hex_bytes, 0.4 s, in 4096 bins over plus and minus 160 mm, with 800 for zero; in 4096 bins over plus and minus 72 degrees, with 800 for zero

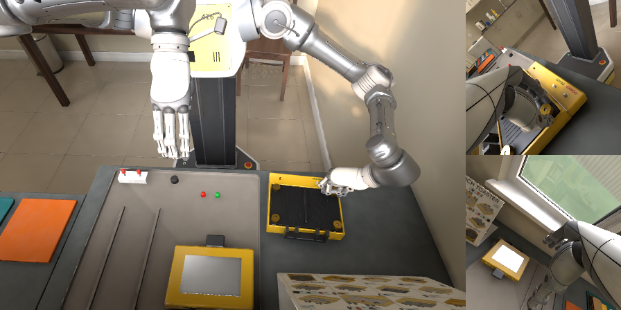R -95 394 391, 0 100 0, -4 0 -100, 104, tips 9 -10 133, 25 112 135, 7 113 135, -11 113 131. L 324 769 481, -1 100 0, 92 1 -40, 19, tips 16 -32 135, 25 -68 135, 7 -67 135, -11 -45 64. Base. Camera 836, 0 77 64, 100 0 0

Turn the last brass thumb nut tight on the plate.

8017F47FA8008008000008008008008008008008008008008008008008107FE7A27FD7FA379C677FD82C8038017D48008007D6802800800800800800800
